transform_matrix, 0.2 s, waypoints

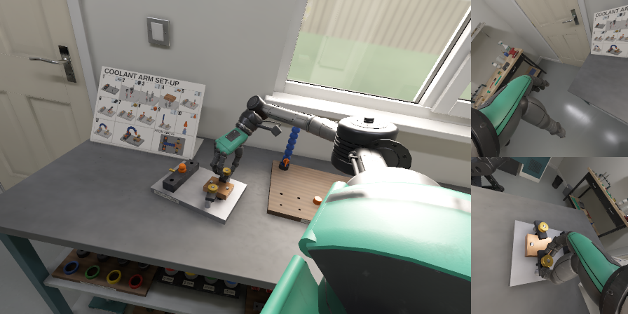R 445 -535 81, 0 -1 -100, 27 96 -1, 33, tips 15 23 124, 24 71 126, 7 71 126, -10 40 66, -21 39 59. L 556 -39 488, 0 0 -100, -100 0 0, 96, tips 15 12 123, 21 -106 124, 4 -106 125, -13 -107 122, -28 -104 102. Base. Head -53 26. Camera 136 -74 487, 45 -72 -53, -79 -60 14
right matrix: -0.964 0.267 0.003 0.445 0.267 0.964 -0.008 -0.535 -0.005 -0.007 -1.000 0.081; gripper: 0.033; thumb: 0.015 0.023 0.124; index: 0.024 0.071 0.126; middle: 0.007 0.071 0.126; ring: -0.010 0.040 0.066; little: -0.021 0.039 0.059
left matrix: 0.000 -1.000 0.000 0.556 -1.000 0.000 -0.001 -0.039 0.001 0.000 -1.000 0.488; gripper: 0.096; thumb: 0.015 0.012 0.123; index: 0.021 -0.106 0.124; middle: 0.004 -0.106 0.125; ring: -0.013 -0.107 0.122; little: -0.028 -0.104 0.102
base: 0.000 0.000 0.000
head: -0.932 0.460

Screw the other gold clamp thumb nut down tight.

right matrix: -0.971 -0.241 0.001 0.445 -0.241 0.971 -0.006 -0.535 0.000 -0.006 -1.000 0.081; thumb: 0.015 0.022 0.124; little: -0.021 0.039 0.058
left matrix: 0.000 -1.000 -0.001 0.555 -1.000 0.000 -0.001 -0.038 0.001 0.001 -1.000 0.488
